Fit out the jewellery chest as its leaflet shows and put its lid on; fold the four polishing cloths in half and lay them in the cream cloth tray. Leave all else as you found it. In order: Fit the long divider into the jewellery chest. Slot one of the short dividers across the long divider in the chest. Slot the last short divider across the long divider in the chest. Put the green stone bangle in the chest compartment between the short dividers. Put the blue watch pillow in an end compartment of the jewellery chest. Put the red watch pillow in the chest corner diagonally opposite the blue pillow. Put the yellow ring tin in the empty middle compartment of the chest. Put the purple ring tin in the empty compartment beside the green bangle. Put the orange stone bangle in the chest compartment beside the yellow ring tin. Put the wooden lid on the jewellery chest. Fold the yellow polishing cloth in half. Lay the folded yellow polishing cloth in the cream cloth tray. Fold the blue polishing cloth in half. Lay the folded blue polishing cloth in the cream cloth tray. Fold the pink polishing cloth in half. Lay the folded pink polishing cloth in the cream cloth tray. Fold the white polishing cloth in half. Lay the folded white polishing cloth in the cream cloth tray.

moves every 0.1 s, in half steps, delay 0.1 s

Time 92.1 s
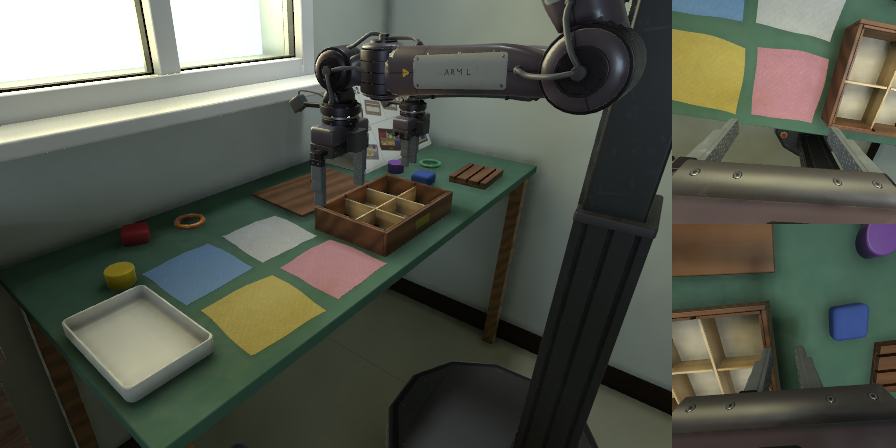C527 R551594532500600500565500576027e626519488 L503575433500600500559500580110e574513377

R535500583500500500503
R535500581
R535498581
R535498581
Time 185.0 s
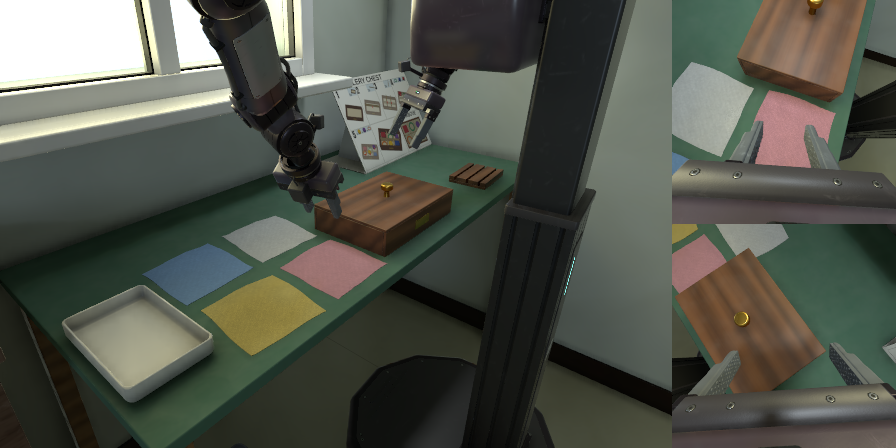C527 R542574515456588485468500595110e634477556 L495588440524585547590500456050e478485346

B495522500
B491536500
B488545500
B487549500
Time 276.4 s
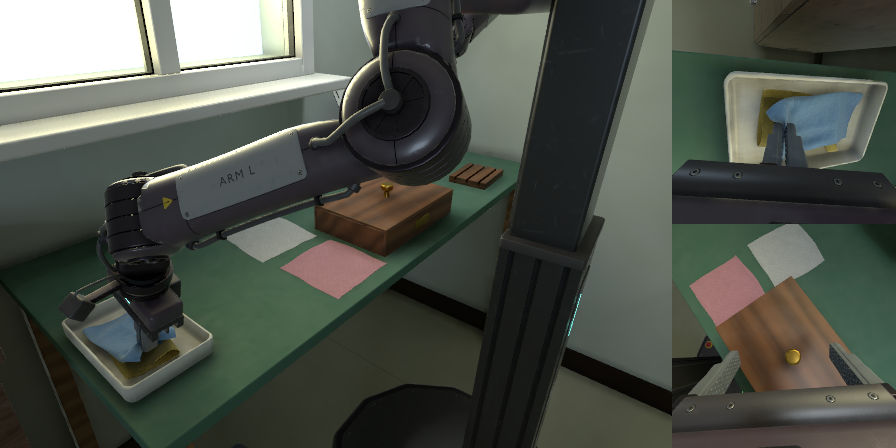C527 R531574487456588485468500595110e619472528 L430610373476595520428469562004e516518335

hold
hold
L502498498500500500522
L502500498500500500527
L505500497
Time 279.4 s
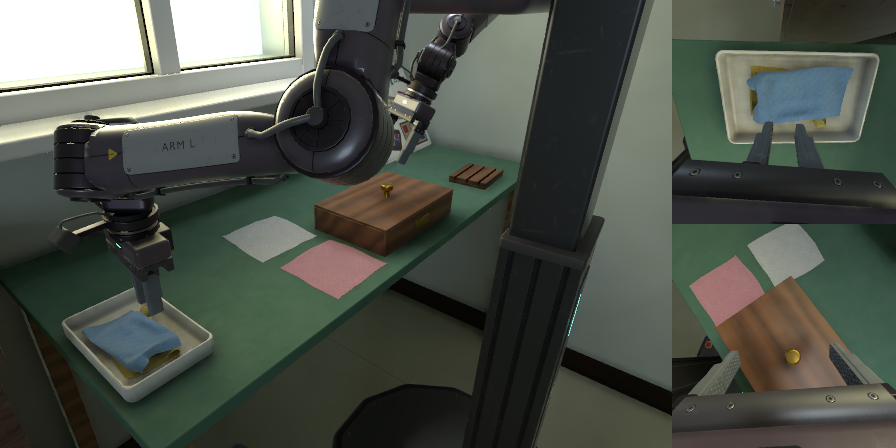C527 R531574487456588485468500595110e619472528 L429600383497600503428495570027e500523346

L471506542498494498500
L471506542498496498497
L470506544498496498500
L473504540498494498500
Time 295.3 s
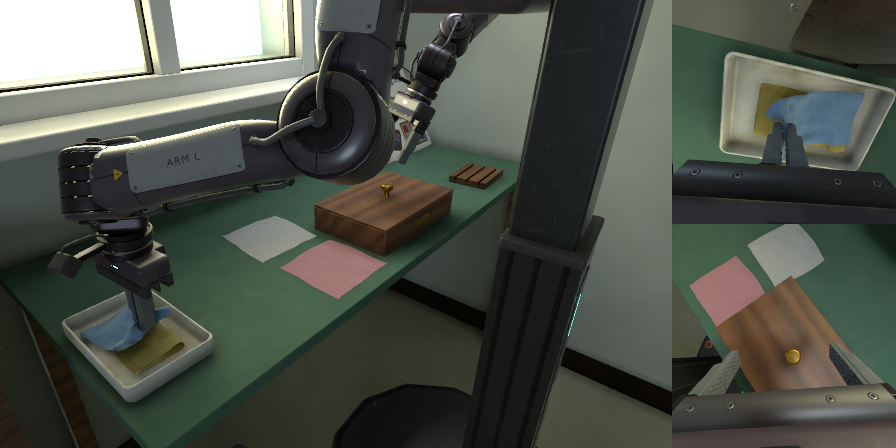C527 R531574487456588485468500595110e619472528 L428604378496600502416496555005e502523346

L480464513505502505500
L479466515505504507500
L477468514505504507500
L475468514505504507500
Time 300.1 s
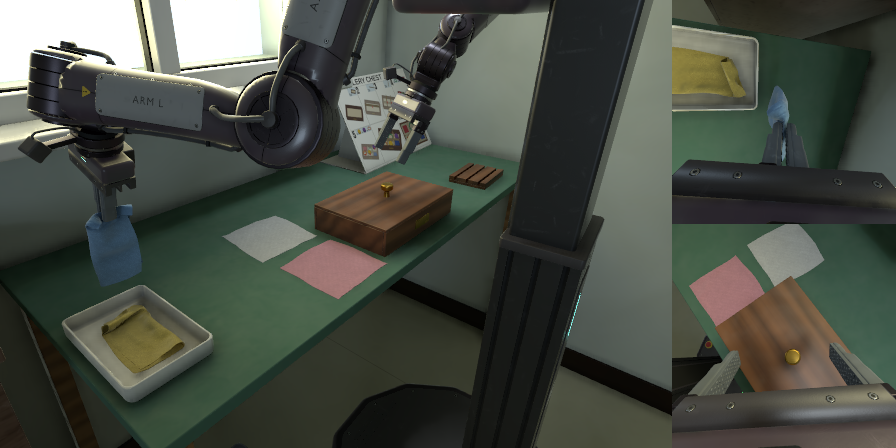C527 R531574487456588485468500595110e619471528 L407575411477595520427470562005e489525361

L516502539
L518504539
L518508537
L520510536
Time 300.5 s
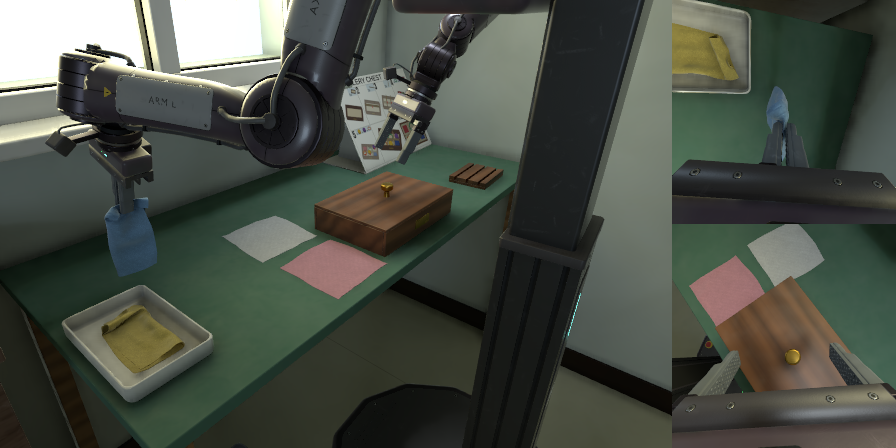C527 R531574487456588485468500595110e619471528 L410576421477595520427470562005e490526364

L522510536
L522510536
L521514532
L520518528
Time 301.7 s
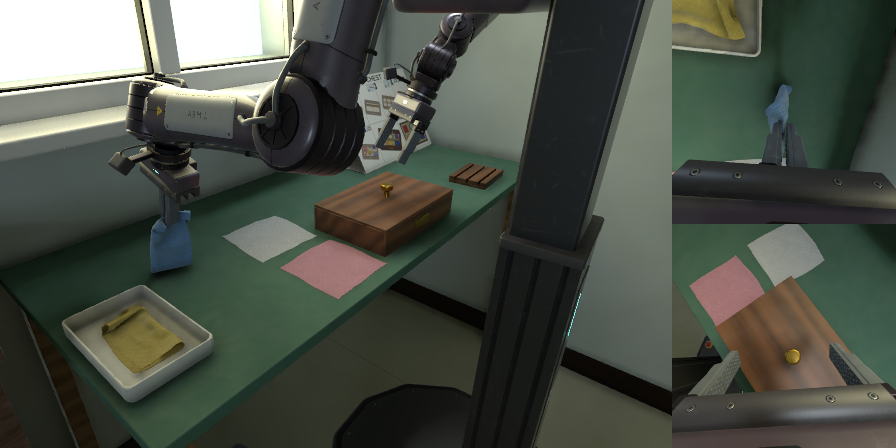C527 R531574487456588485468500595110e619471528 L424588430477595520427470562005e495525357

L526514478
L524516478
L524518480
L522520479
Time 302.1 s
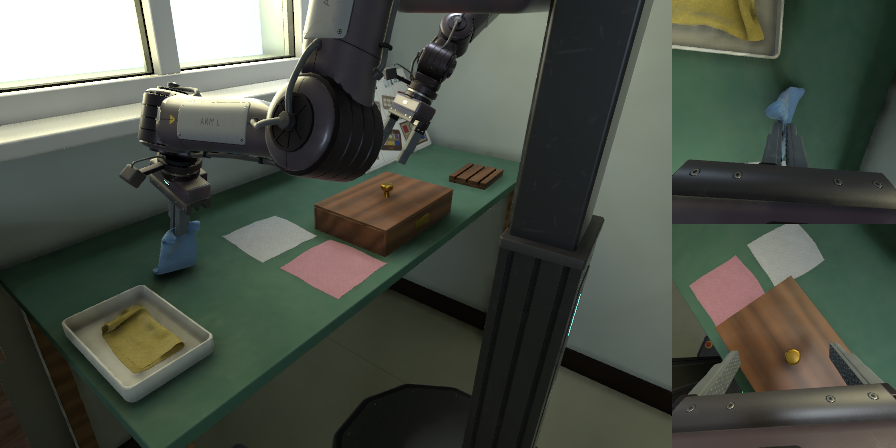C527 R531574487456588485468500595110e619471528 L429591426477595520427470562005e499524351

L522522479
L521524481
L521524483
L519526483e500490476
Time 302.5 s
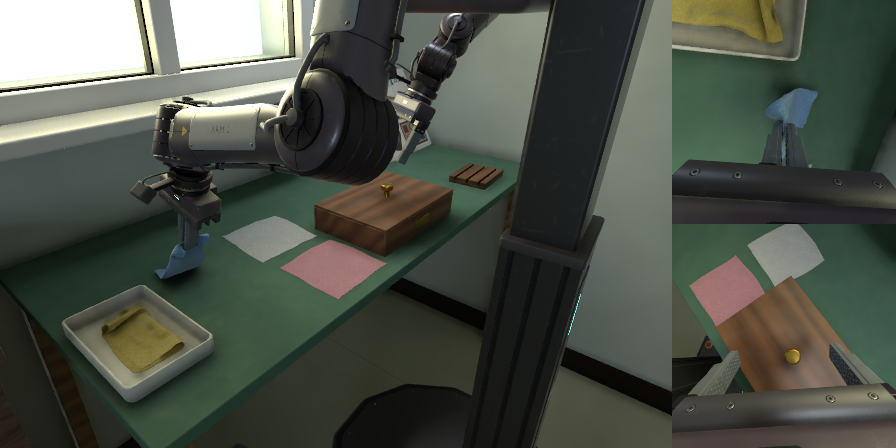C527 R531574487456588485468500595110e619471528 L434596422477595520427470562005e502523346

L517526483e499490480
L517528483e503494484
L516530487
L514530486
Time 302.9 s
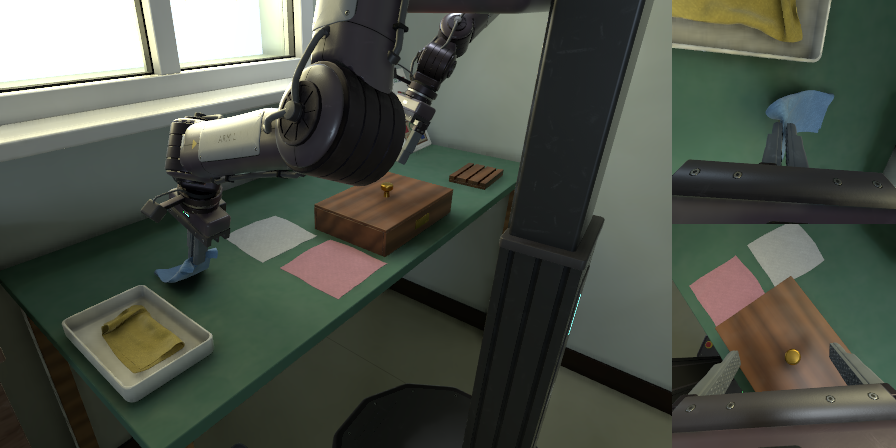C527 R531574487456588485468500595110e619472528 L437602418477595520427469562005e502521342

L514530488
L512532490
L512532490
L510528491
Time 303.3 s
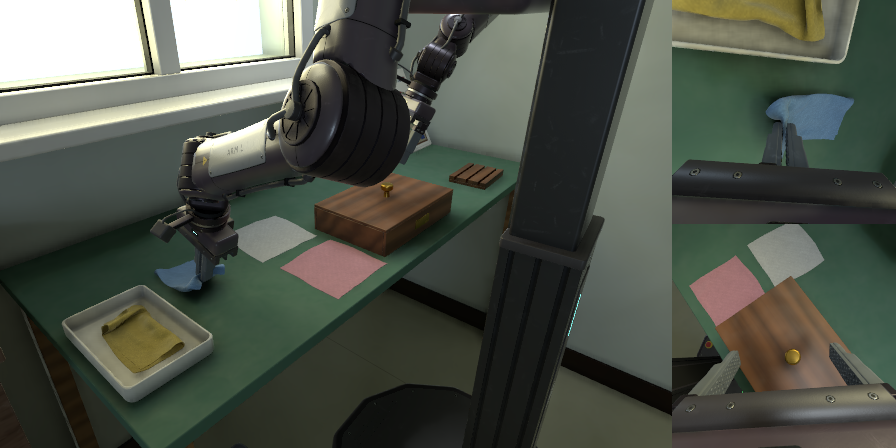C527 R531574487456588485468500595110e619472528 L440609416477595520427470562005e503521341

L507518495
hold
hold
hold
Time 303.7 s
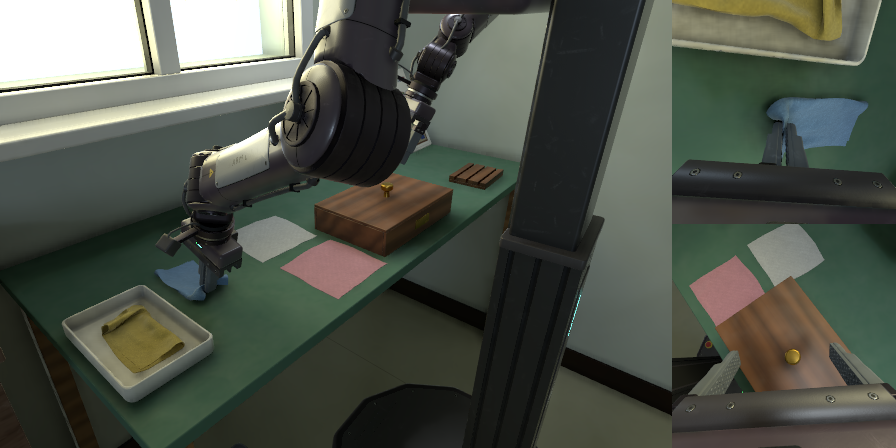C527 R531574487456588485468500595110e619472528 L441614415477595520427470562005e503521341

L503498496500500500522
L505498495500500500526
L505496495
hold
L505494495
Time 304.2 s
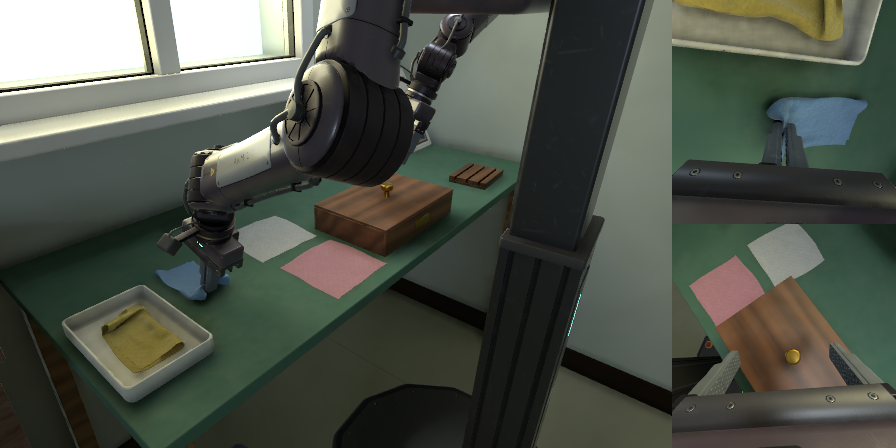C527 R531574487456588485468500595110e619472528 L442613414477595520427470562006e504521340

L505492495
L505486493
L507480493
L507474493496500497500
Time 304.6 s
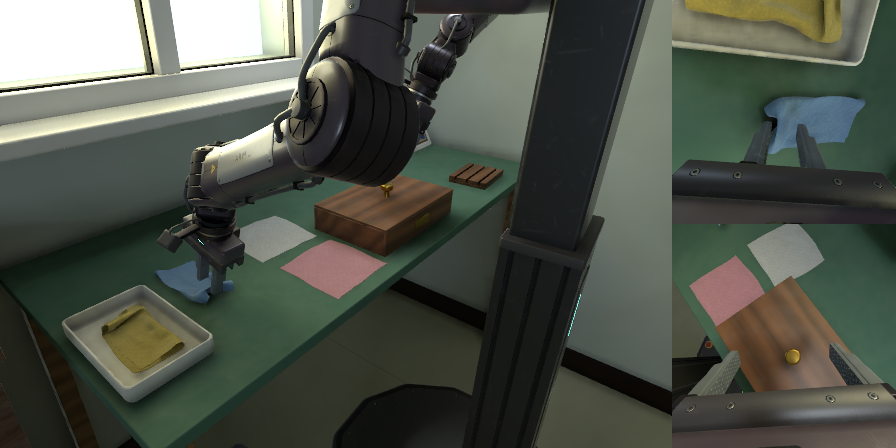C527 R531574487456588485468500595110e619472528 L443611413477595520427470562031e504520339

L502468490493500493495
L487464484493498491500e494506513
L472466473493498491492e489508518
L465476466493496491500e486510524
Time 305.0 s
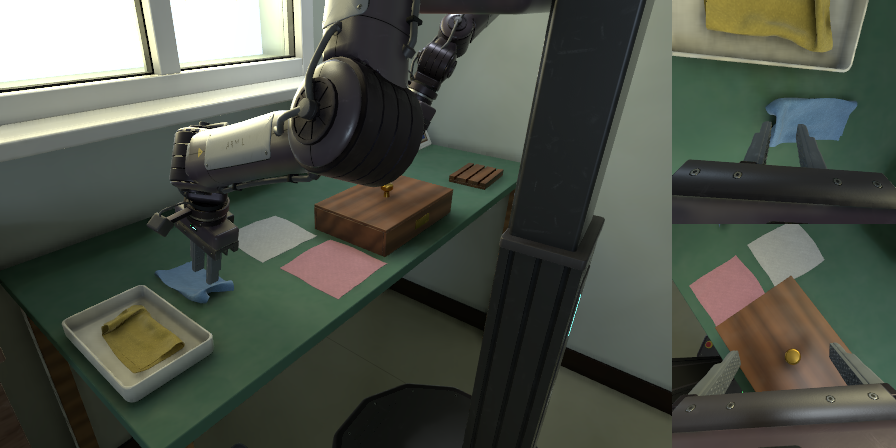C527 R531574487456588485468500595110e619472528 L442604411481597515426476562031e505520339

L464486462493494491491
L465494456491494490500
L465498454493496491500
L465500454493496491500
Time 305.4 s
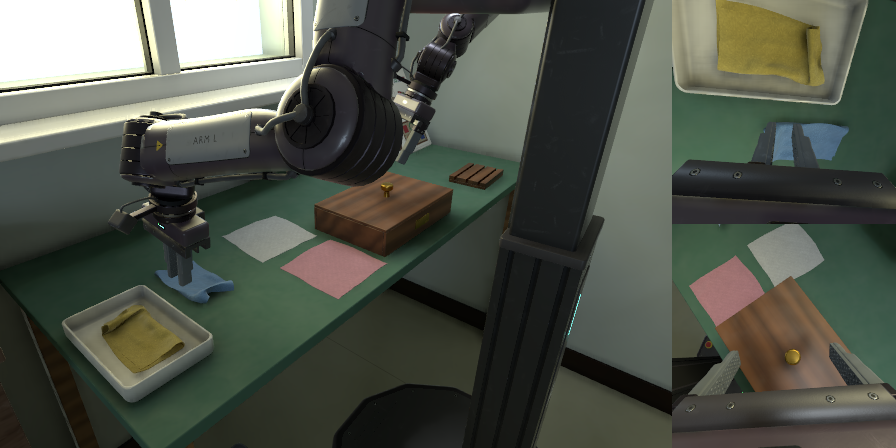C527 R531574487456588485468500595110e619472528 L433601402488599509422485561020e502522344

L465500454493494491495
L465500454493494491500
L465502456493494491500
L464510458495496495500
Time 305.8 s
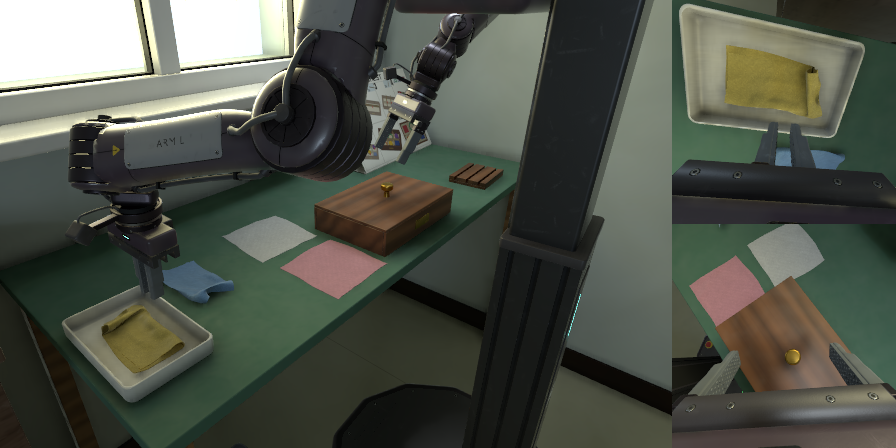C527 R531574487456588485468500595110e619471528 L425602392495600504419493558015e496523348

L468518458496498497500e464486496
L470524461
L471530465
L483532479
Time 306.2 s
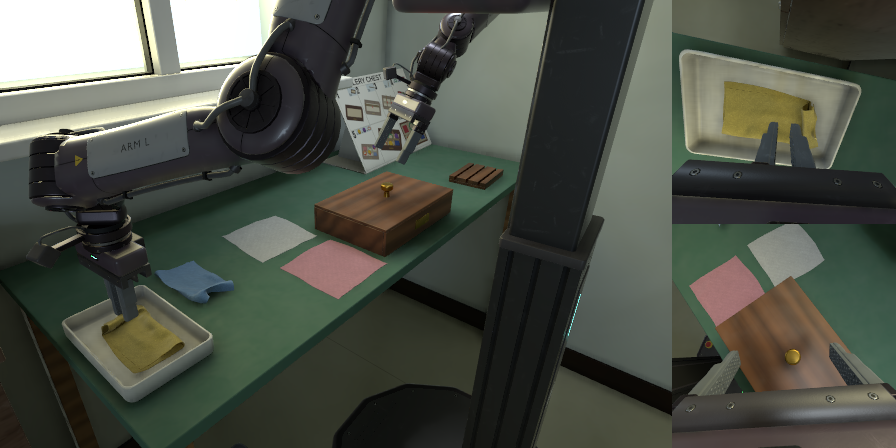C527 R531574487456588485468500595110e619471528 L418606384497600502418496557015e489520348

L495530493
L500526500
L502520500
L504514499
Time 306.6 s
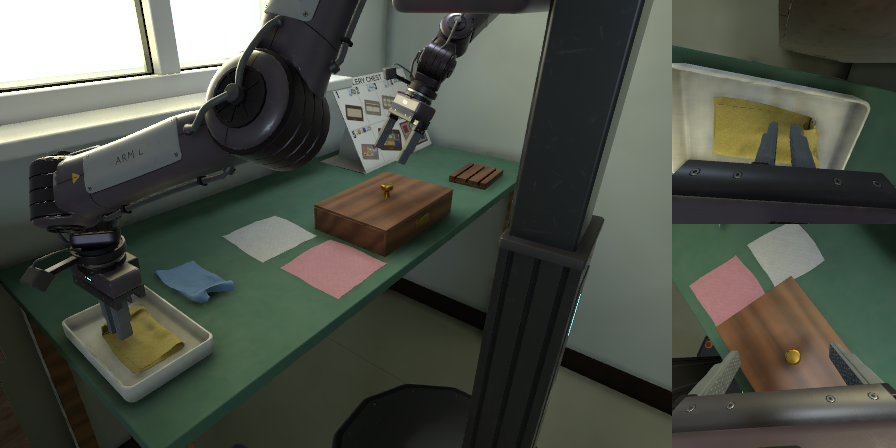C527 R531574487456588485468500595110e619471528 L416613382497600502418496557015e486520349

L502510498500500500500
L502508498
L500504500
L502502500
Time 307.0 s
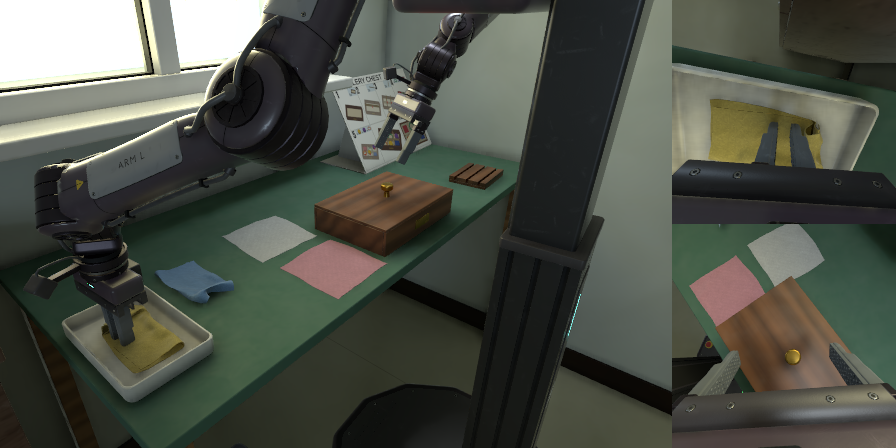C527 R531574487456588485468500595110e619471528 L416616382497600502418497557015e486520349

L502504500
L502504500500500500497
L502504500500500500509
hold
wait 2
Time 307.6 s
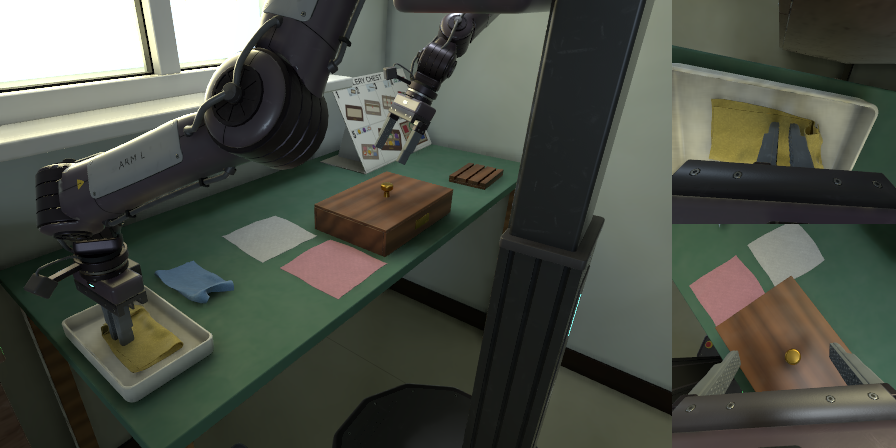C527 R531574487456588485468500595110e619471528 L416616382497600502418497557012e485520350

hold
hold
hold
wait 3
L502504500500500500507
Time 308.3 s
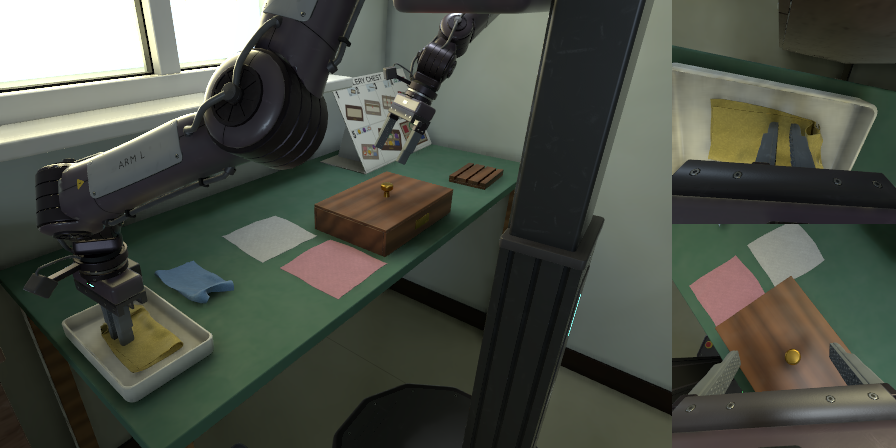C527 R531574487456588485468500595110e619471528 L416616382497600502418497557014e485520350

L500502502500500500513
L500502502
L500504502502500500506
L498504502
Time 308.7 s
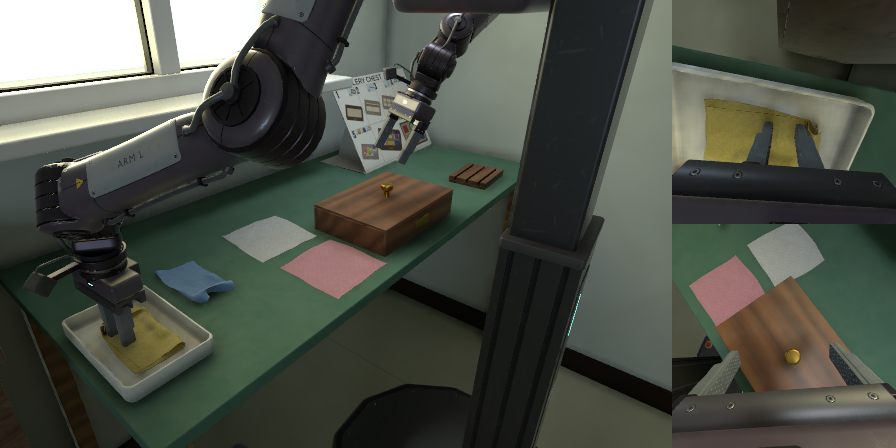C527 R531574487456588485468500595110e619471528 L416616382497600501418497556027e485520350

L500504502500500500507
L497504504
L498504502500500500506
L497502504
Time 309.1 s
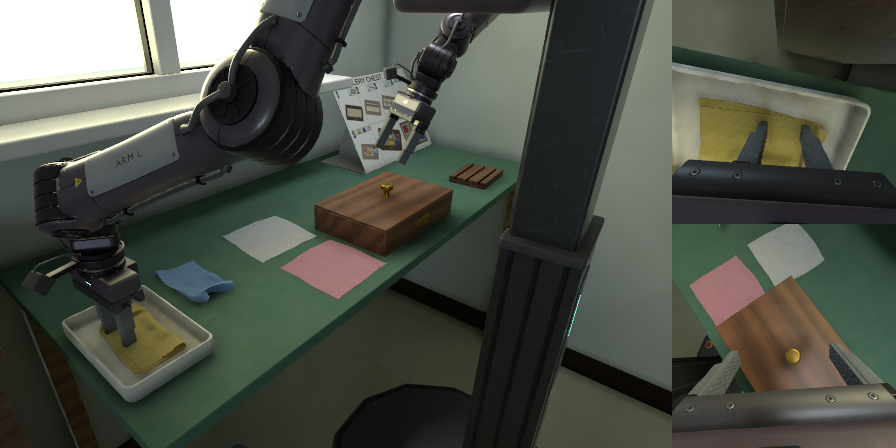C527 R531574487456588485468500595110e619471528 L415615383497600501418497556040e484520351

L498502502502500500506
L497504504
L498504502500500500506
L497502504
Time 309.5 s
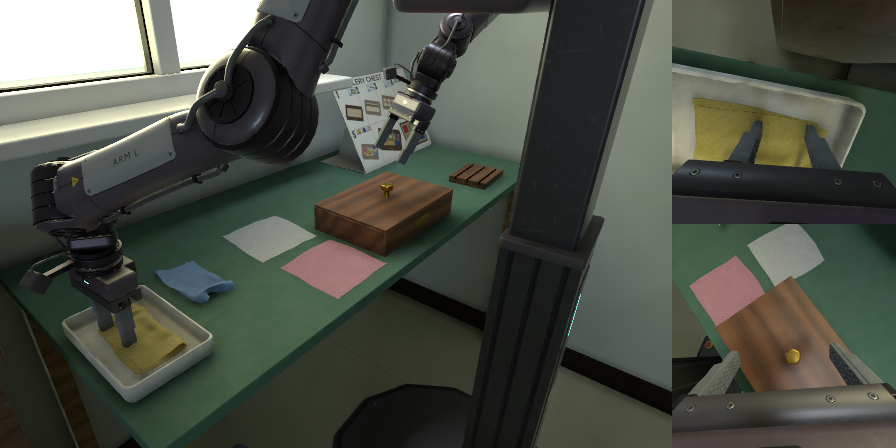C527 R531574487456588485468500595110e619471528 L414615384497600502418497557052e483519352

L497502504502500500506
L497502504
L498502502
hold
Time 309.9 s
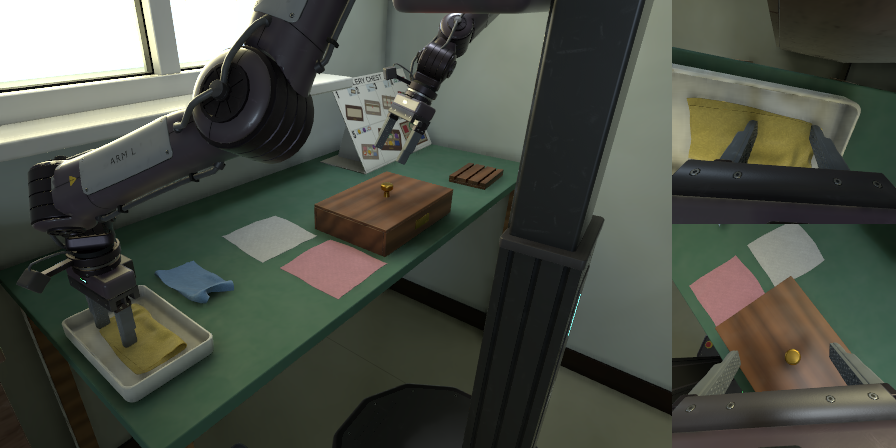C527 R531574487456588485468500595110e619471528 L413615384497600502418497557064e482519353

hold
hold
L502496500
L502486500
L502472500
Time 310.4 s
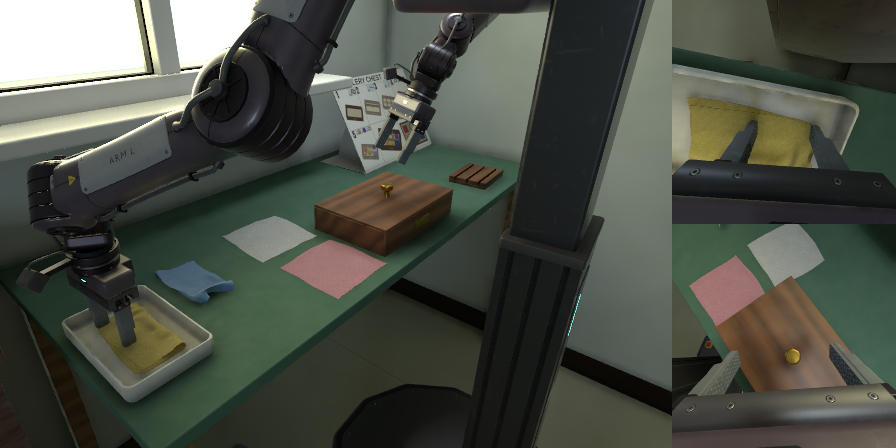C527 R531574487456588485468500595110e619471528 L412615385497600502418497557064e482519353

L506462501500500500496
L513460506500502500500
L518462513500504500491
L518462513500504500500
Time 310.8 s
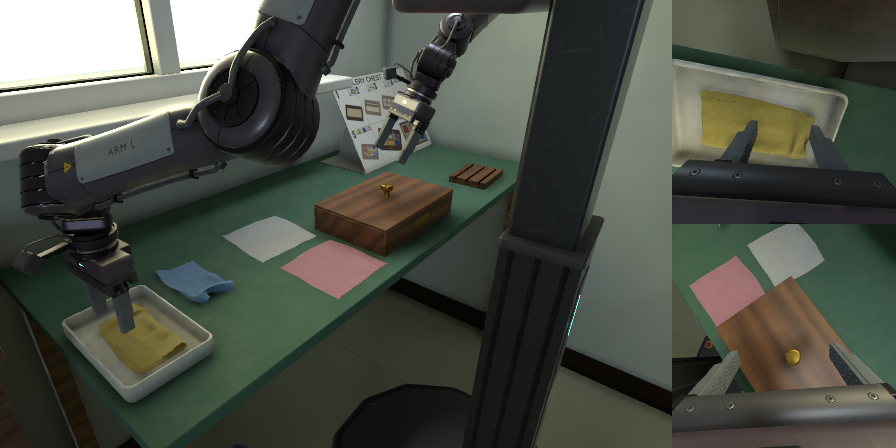C527 R531574487456588485468500595110e619471528 L413608386497600502418497557060e484520351

L516464513500504500500e507502497
L513480506
L506494501
hold
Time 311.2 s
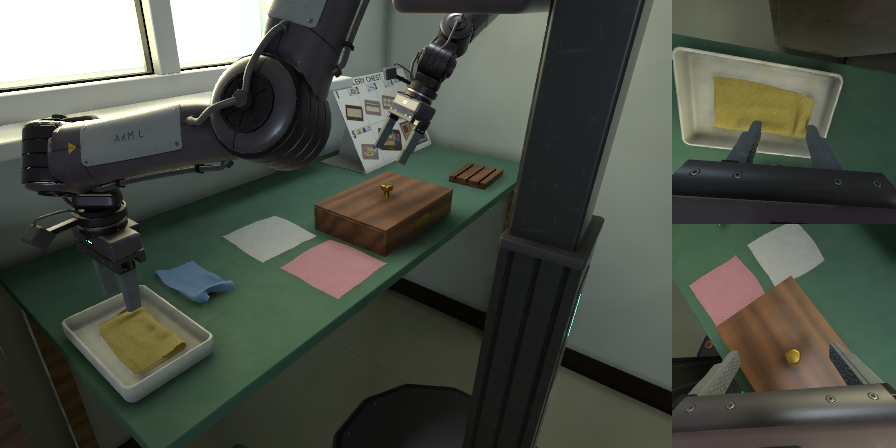C527 R531574487456588485468500595110e619471528 L417601388497600502419496559055e487521351

L500498500
L504498503500502500497
L519498517
L535500532500504500500
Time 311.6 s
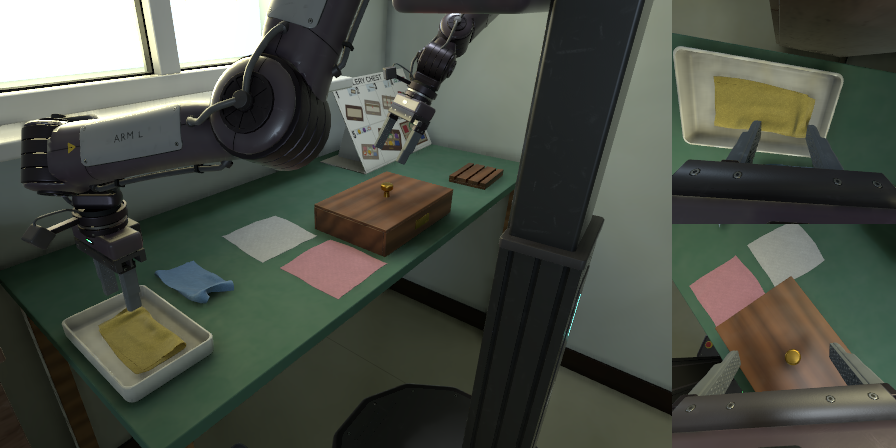C527 R531574487456588485468500595110e619471528 L417601388497600502420497560055e486521351

L542500539500504502497
L542498537500504502494
L542498537502504500500
L542500539502504500497
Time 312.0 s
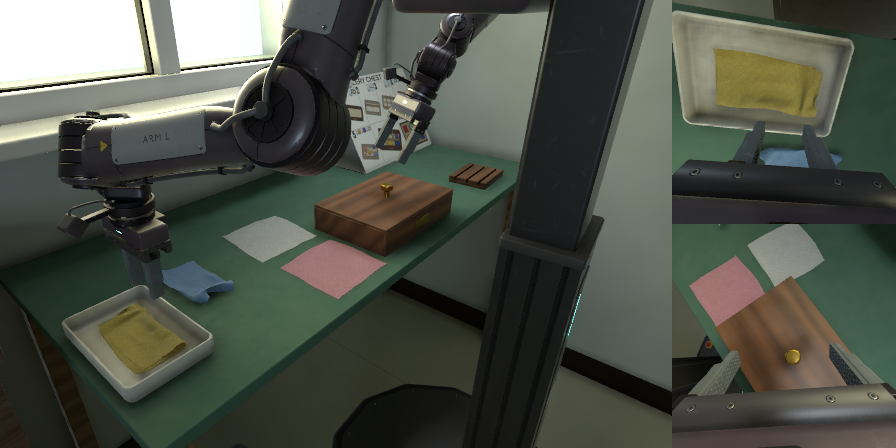C527 R531574487456588485468500595110e619471528 L424601395497600502421496561046e492523352

L540502539500504500500
L540502537500504500500
L543506535
L541512533500502500495
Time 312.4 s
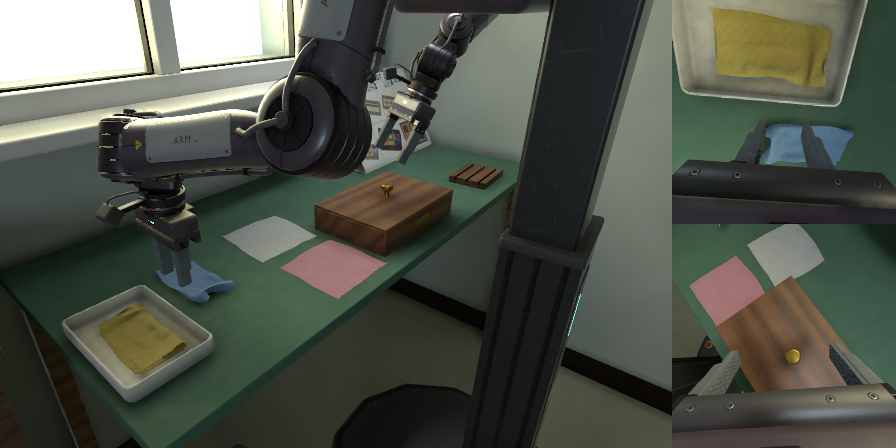C527 R531574487456588485468500595110e619471528 L434602405497600502423496564043e497525353

L541516533e507502497
L539518531
L524512516
L507504505
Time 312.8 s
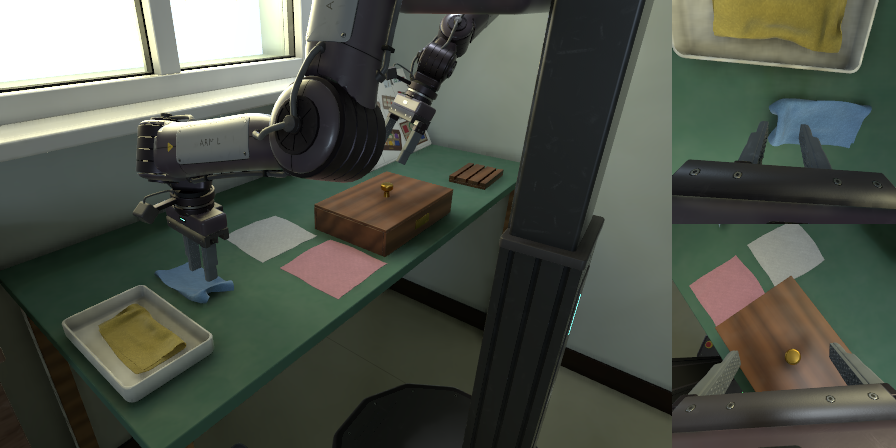C527 R531574487456588485468500595110e619472528 L443605412497600502424496565038e499525353

hold
hold
hold
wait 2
L499498496
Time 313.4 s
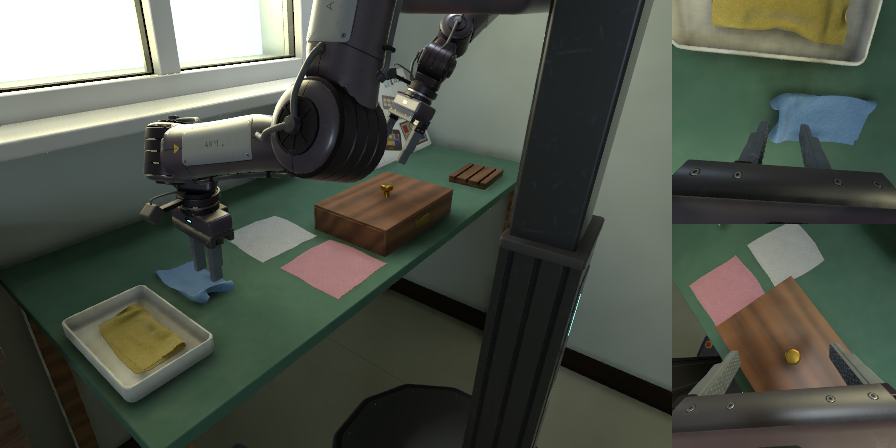C527 R531574487456588485468500595110e619471528 L443606413497600502424496565038e500525353

hold
L500500498
hold
hold
L503516496502500502489
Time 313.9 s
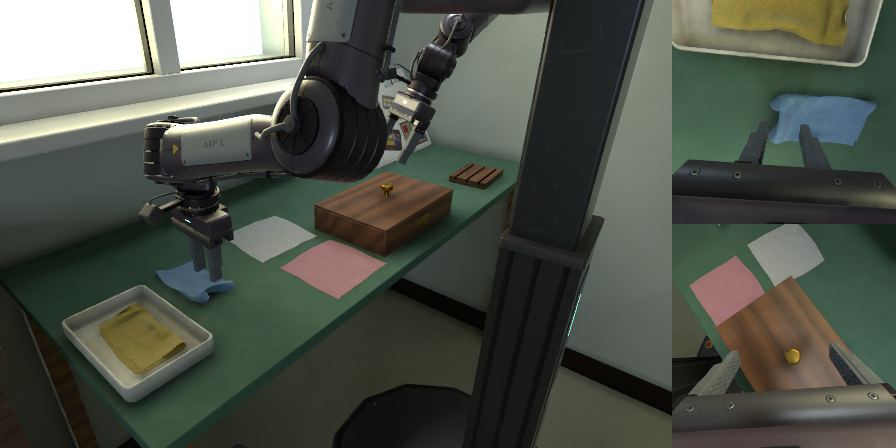C527 R531574487456588485468500595110e619471528 L443606413497600502424496565038e500525353

L505532497504500503500
L505536497
L502530498
L500524498
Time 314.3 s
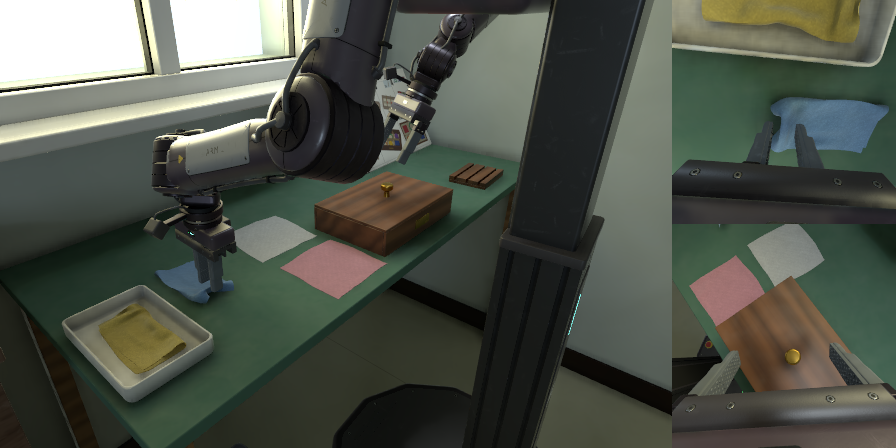C527 R531574487456588485468500595110e619471528 L444612413496600504424494565027e498525351

L500518498
L502512500
L502508500
L500506498
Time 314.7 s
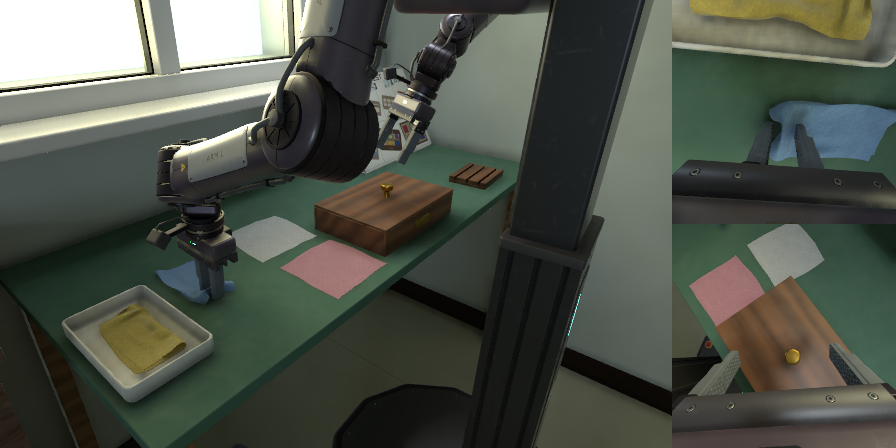C527 R531574487456588485468500595110e619471528 L444616413496600504424494565027e497524351

L500504498
L500502500
L498500502500500500494
L497500504
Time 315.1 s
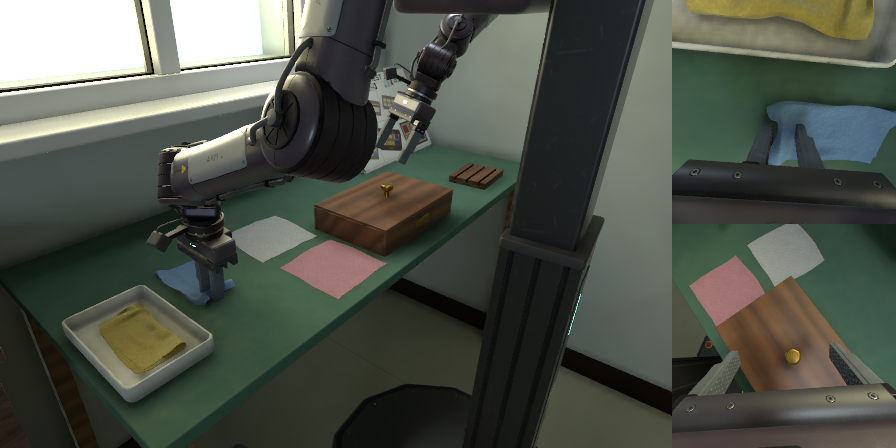C527 R531574487456588485468500595110e619471528 L444617413496600504424494565027e497524352

L498500502500500500490
L498500502
L496500501500500502490
L498500502500500500495
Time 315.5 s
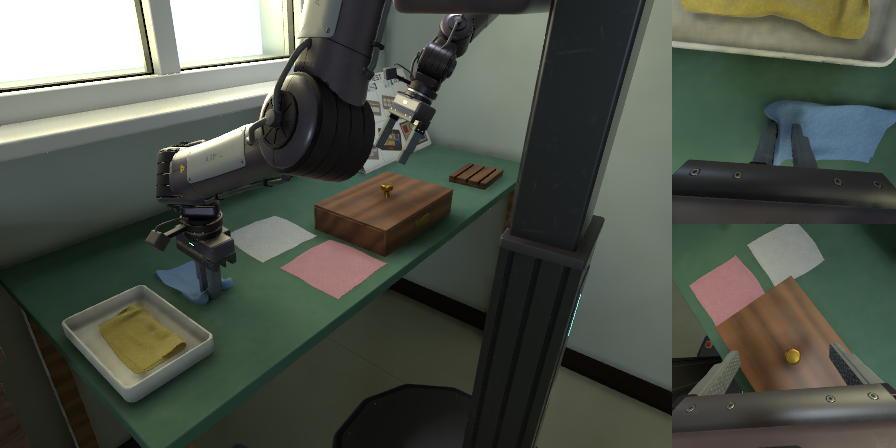C527 R531574487456588485468500595110e619472528 L443617414496600504424494565017e496525353

L498498502502500500492
L498498502502500500492
L498500502500500500492
L496498501500500500493
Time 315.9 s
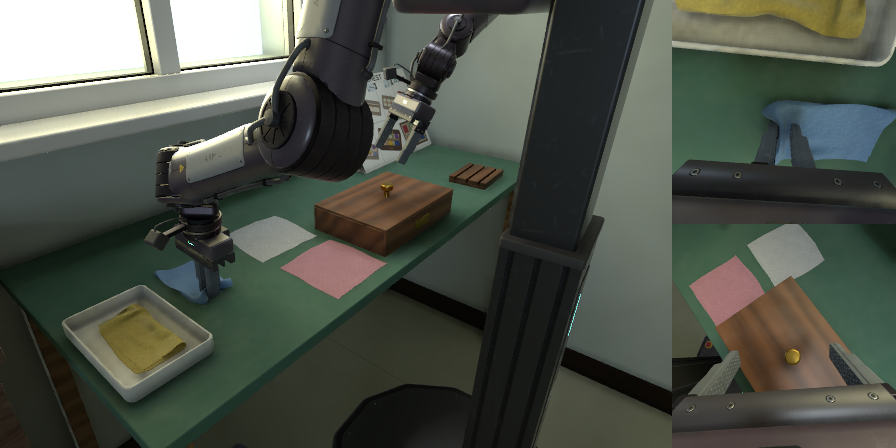C527 R531574487456588485468500595110e619472528 L442617414495600504424494565008e496525353

L498496500500500500495
L498496500
L500496502
L500496500
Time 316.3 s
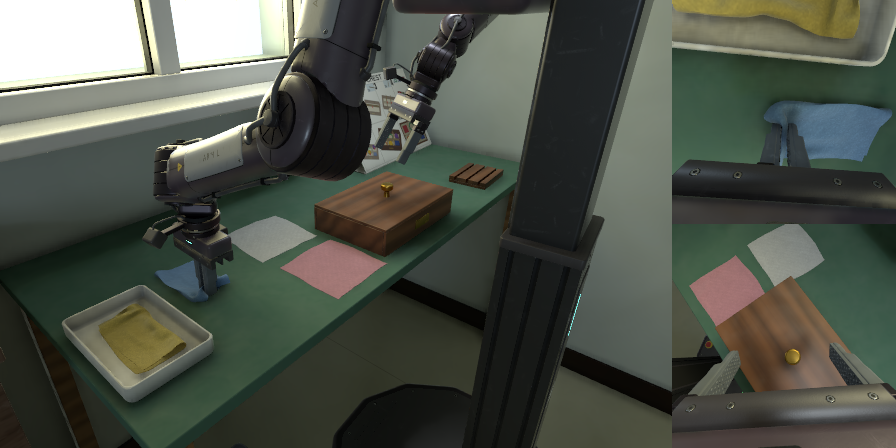C527 R531574487456588485468500595110e619472528 L441616415496600504424494565005e496525354

hold
hold
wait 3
L498492500
L496482501
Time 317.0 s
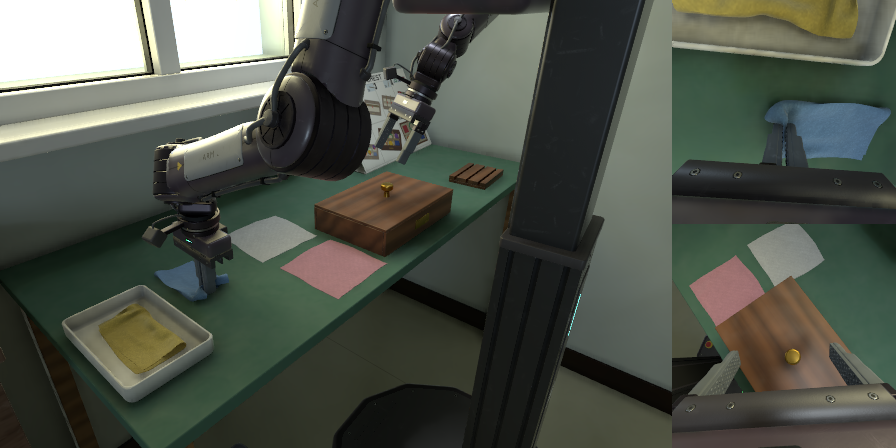C527 R531574487456588485468500595110e619471528 L441616415496600504424494565004e496525354

L491468505502500502500
L489458508503500505500e498498500
L484452510
L482452509504500503500
